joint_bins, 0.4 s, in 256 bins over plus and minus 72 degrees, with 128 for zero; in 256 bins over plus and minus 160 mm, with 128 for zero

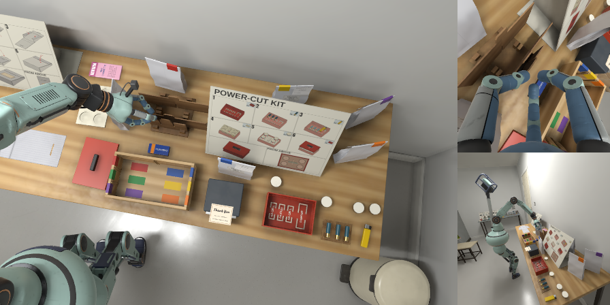R joints 22 40 95 121 -42 27, 466 -368 160, -6 -64 -76, -100 5 3, 15, tips 0 -16 146, 13 8 146, -13 8 146. Torso joints 284. Base. Camera 97 -597 1222, 21 -2 -98, -7 -100 0

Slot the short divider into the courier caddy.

128 135 115 141 116 131 27 128 128 128 128 128 128 128 128 128 128 128 128 128
